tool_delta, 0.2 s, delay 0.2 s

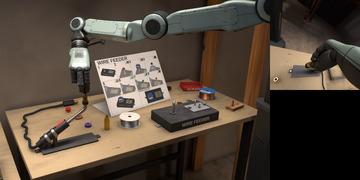R -200 435 1185, 0 100 0, 8 0 -100, 3, tips 20 43 149, 30 65 149, 8 65 149, -14 52 67. Base. Camera 675, 1 35 94, 100 -2 0

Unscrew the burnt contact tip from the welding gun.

R499501500500500525514t499493499i500511500m500509500r500498505
